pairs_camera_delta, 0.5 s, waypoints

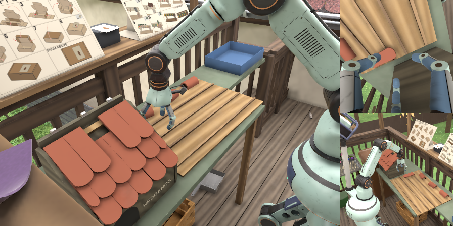R -38 27 966, -1 79 61, -19 60 -78, 77, tips 0 -47 147, 40 23 147, -41 23 146. Base. Camera 728, -4 -82 -57

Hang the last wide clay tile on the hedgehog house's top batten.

position x=-44 y=+61 z=+80 rotation rx=-3.4 ry=+2.1 rz=-2.3 grip=+1 thumb thumb_x=+0 thumb_y=+0 thumb_z=+0 index index_x=+0 index_y=+0 index_z=+0 middle middle_x=+0 middle_y=+0 middle_z=+0
